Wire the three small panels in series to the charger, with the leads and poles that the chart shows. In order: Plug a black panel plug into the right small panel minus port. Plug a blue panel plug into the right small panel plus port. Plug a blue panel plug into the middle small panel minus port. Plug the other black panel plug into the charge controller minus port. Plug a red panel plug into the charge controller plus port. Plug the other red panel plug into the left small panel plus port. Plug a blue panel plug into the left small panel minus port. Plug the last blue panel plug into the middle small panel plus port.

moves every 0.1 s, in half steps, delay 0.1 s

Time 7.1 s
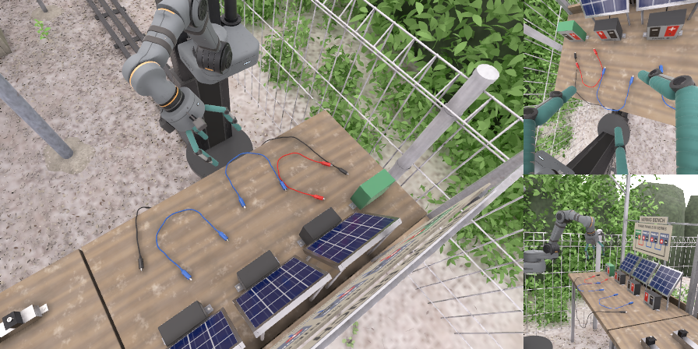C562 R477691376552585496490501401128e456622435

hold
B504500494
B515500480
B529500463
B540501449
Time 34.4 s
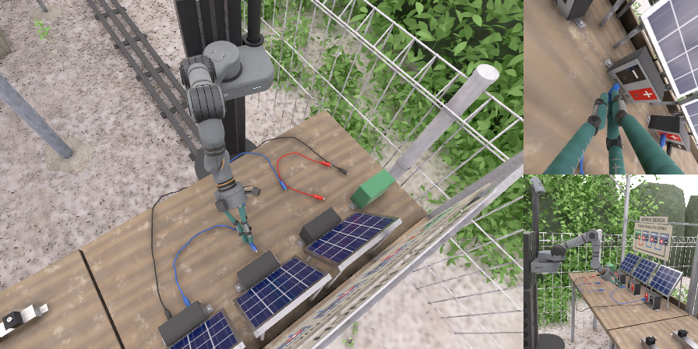C562 R499759324536564432546425454009e470653382

hold
hold
R506500489496504498500
R511500479493506495500
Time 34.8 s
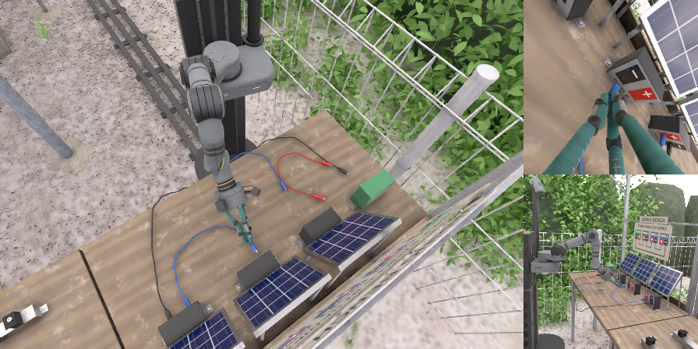C562 R499759324537564432546424454009e470653382

R513500478
R511500485
R508500488
R509500489
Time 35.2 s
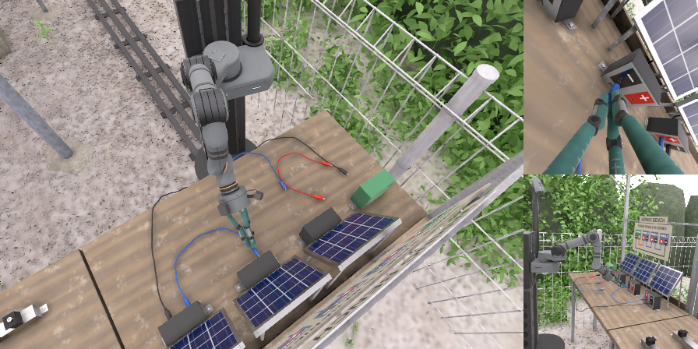C562 R502759320536561430544422455009e472655381

R512498487499500499500
R512500487497500500500
R515498481496498498500
R520498477
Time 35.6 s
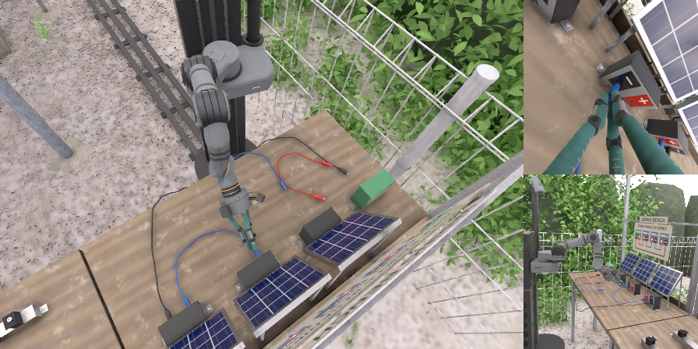C562 R503759318536561429543422455009e474656380

R523498474495498497500
R523498477493498498500
hold
R521498479
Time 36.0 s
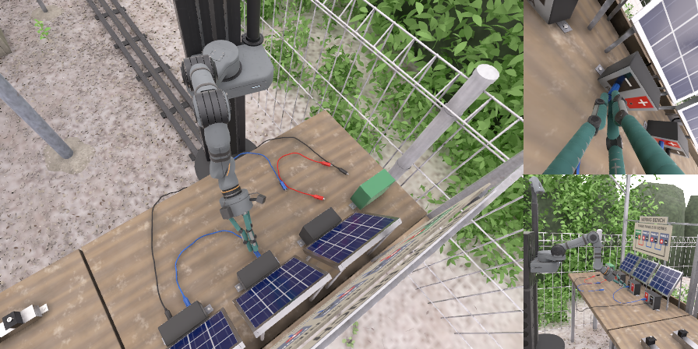C562 R503759317536560429543422455009e474657380

R512498487497498500500
R504498496500500500500
R499500501500500500500
R496500504500500500500
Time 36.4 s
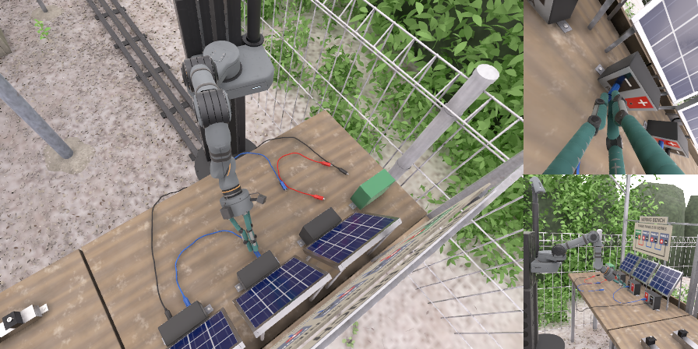C562 R504759317536561429543422455009e474656380

R497500505
hold
hold
R496500504503500500518
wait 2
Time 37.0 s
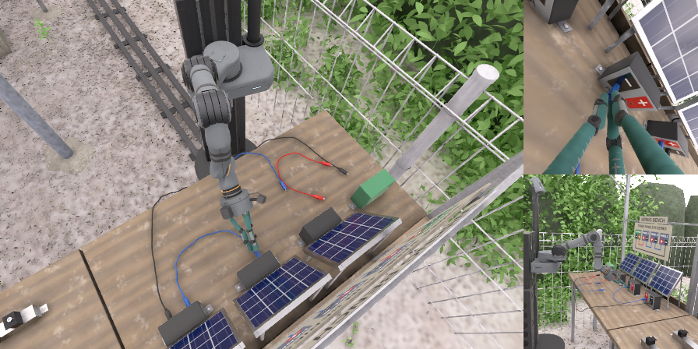C562 R503759317536561429543422455010e474655380

hold
hold
hold
hold
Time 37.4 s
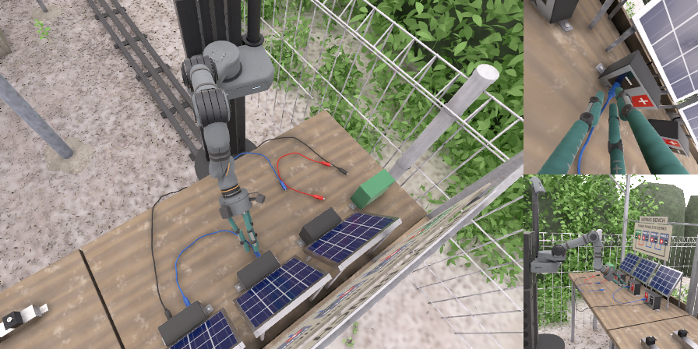C562 R503759317536562430543422454027e473655380

hold
R496472520500498500500
R496448544501496499500
R520456565501492499500
R554480575503490497500
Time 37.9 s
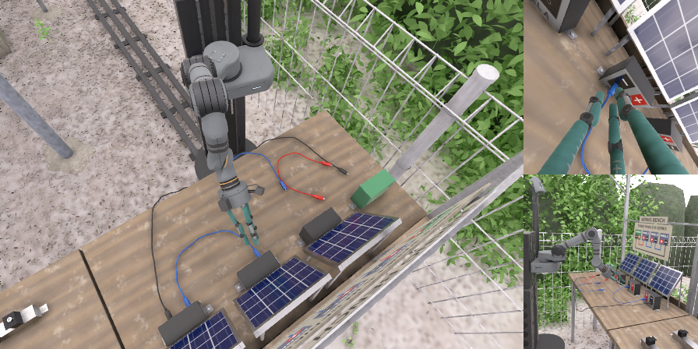C562 R503752324537562431544422455027e472649384

R576496577503490497500
R579502577504490499500
R578502578504490499500e563496538
R578502578503490497500
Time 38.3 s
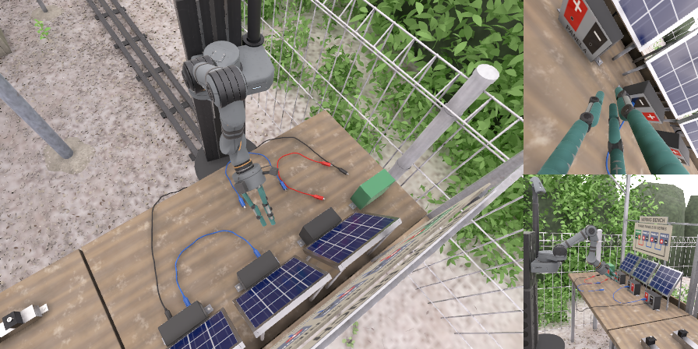C562 R518750340543563435546423456027e483645390

R578502578503490497500
R579502577503490497500
R579502577503490497500
R578502578503490497500
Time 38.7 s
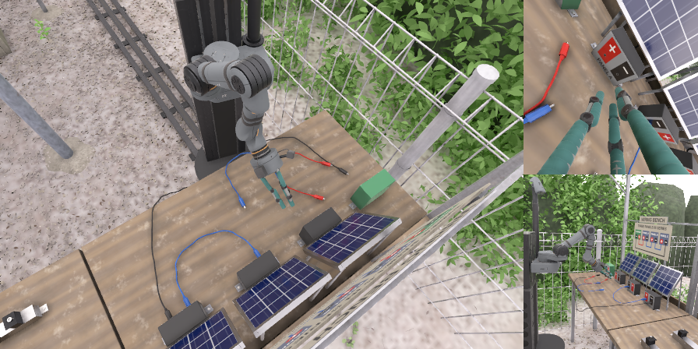C562 R536751357549563440548423458027e499645399

R578502578504490499500
R576502577504488499500
R576502577503488497500
R576502577503490497500
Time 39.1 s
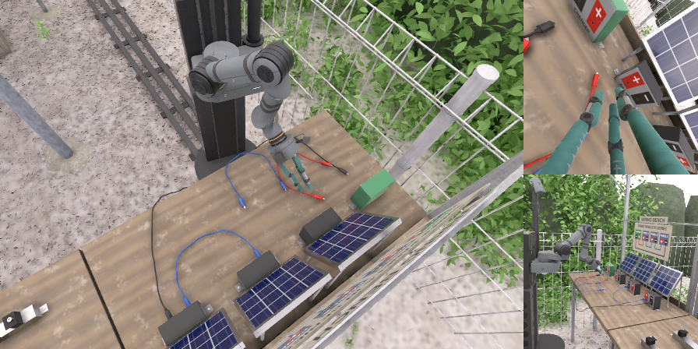C562 R553751374555564446550423460027e514644411

R578502578503490497500
R578502578504490499500
R576502577504490499500
R574506574503490497500
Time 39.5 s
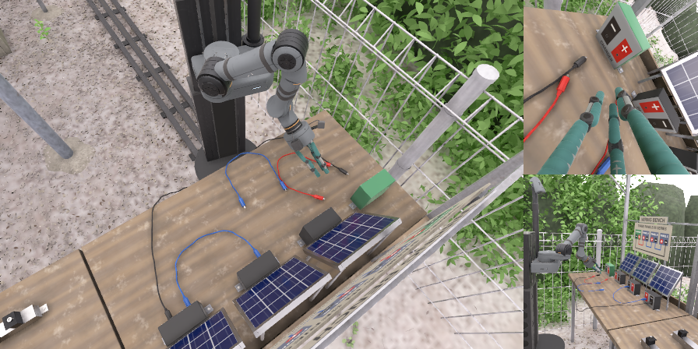C562 R570751391559564452552424462027e526645425

R564520563501490499500
R552530553501492499500
R538534536501494499500
R524532524501494499500
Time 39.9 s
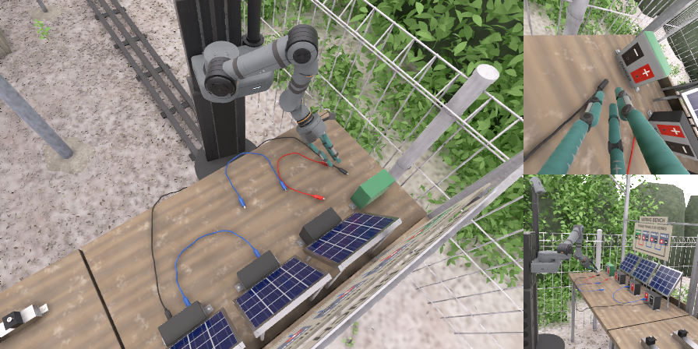C562 R583756404563564456554423464027e535649435

R512518513
hold
R500500500
hold
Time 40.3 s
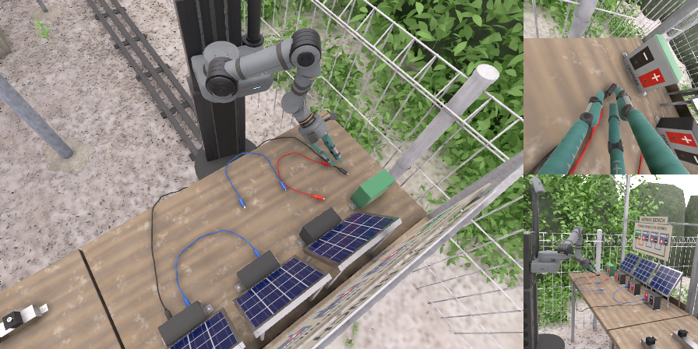C562 R585759406564564458554423465027e539653438

hold
Re436502498
Re436502498
hold
R501504499
R510518491501504499500
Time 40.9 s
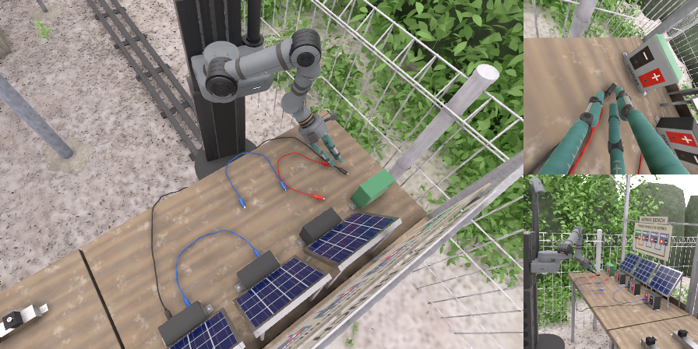C562 R585760406564564458554423465027e539653437

R521532484501508499500
R522534483500508500500
R518526487500508500500
R507516493
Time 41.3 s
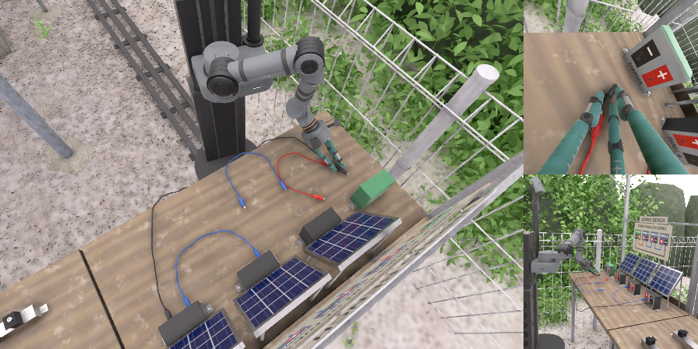C562 R589766403562564455552423462027e542659436

R501510499
R501510499501500501473
hold
hold
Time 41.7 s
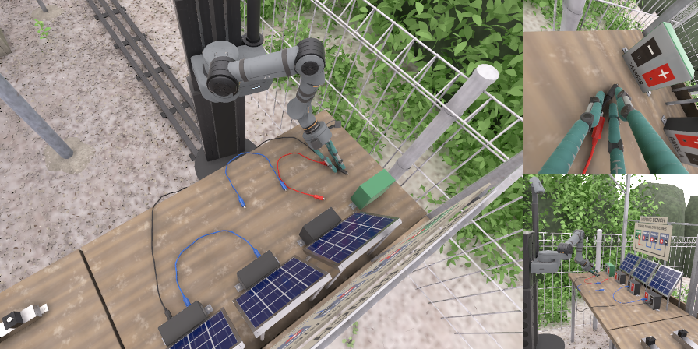C562 R589767402561564454551423461024e544660436

R504508502
hold
hold
hold
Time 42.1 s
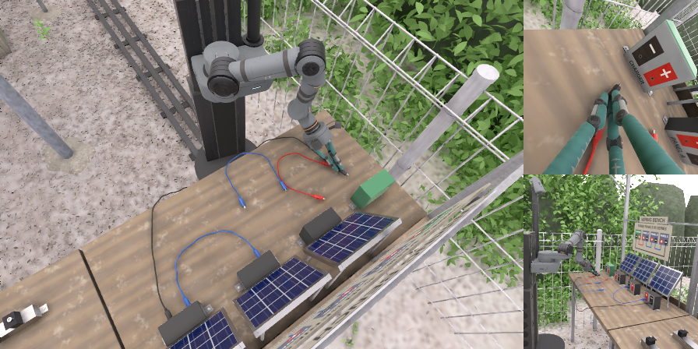C562 R590768402561564454551424461010e544661436

hold
hold
hold
R516476497501510499500
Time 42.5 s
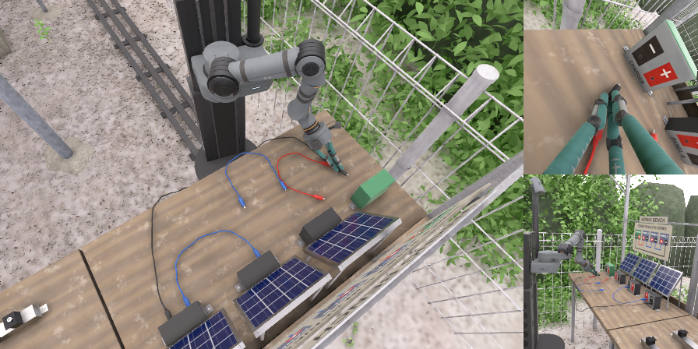C562 R590768402561564454551423461009e544661436

R533452495504520496500
R550454493506530495500
R559468491506534495500
R556486493503530495500
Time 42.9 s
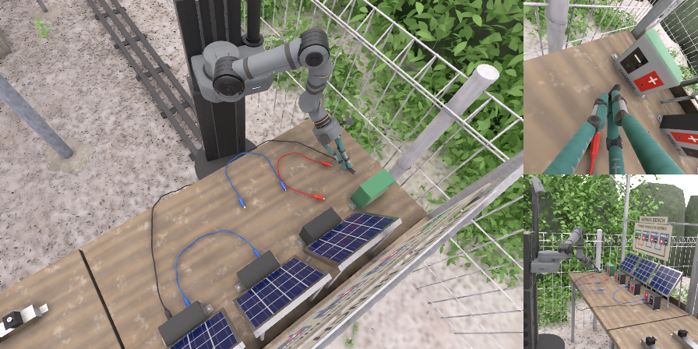C562 R598760401555565447542424450009e545654440

R544496496503524495500
R524500497502514496500
R509500498
hold
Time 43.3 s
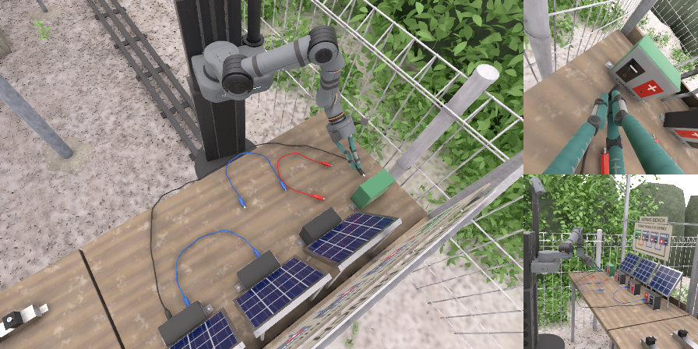C562 R606759400548564441532424443009e552655444

hold
hold
hold
hold
R509498486499494499500
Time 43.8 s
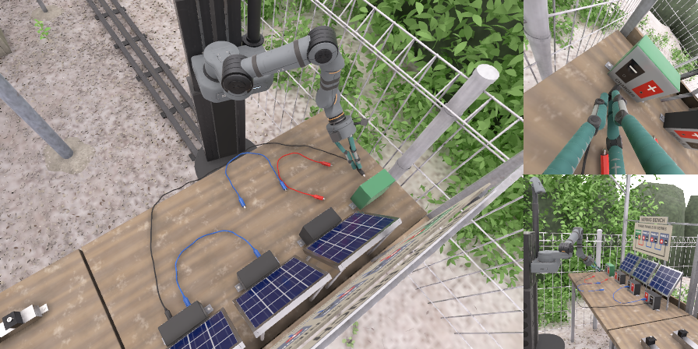C562 R606759399548564441532424443009e552655444

R520496474495490497500
R517498474
R512500484
R509500489
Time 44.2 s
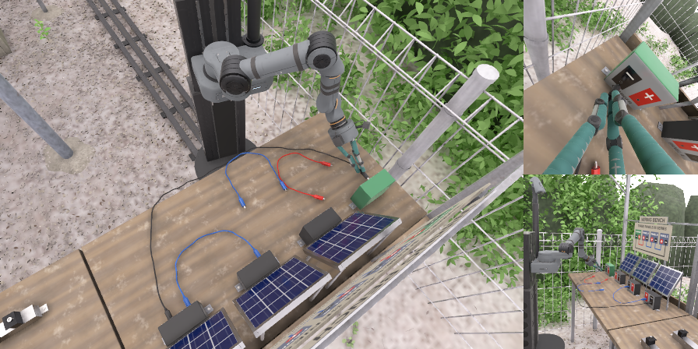C562 R609758395552562441533422447009e552656440

R508500488
R509500486499500499500
R511500485
R512502481499500499500
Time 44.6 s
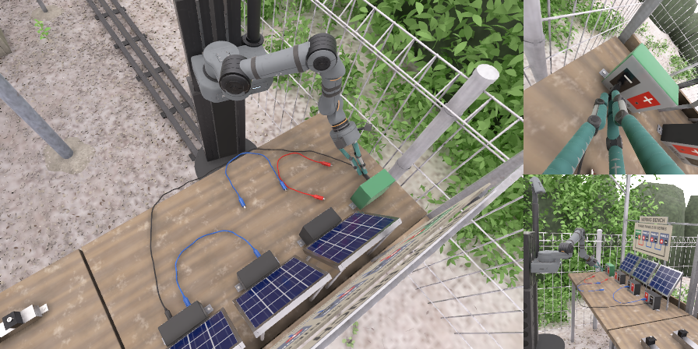C562 R610758393552562441533422447009e552657438

R516502475497500497500
R516502473
R519502470498502494500
hold
